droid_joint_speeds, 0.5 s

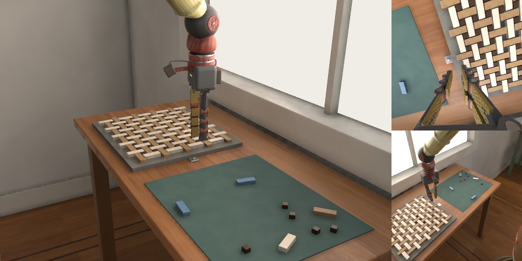R joints 7 42 26 68 1 44 26, 722 -84 68, 0 1 -100, 55 83 1, 21. Torso joints 249. Camera -22 -734 469, 69 62 -38, 67 -74 0

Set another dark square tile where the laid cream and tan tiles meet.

[0.33, -0.02, 0.02, 0.02, 0.01, -0.02, -0.05, 0.84, 0.000]
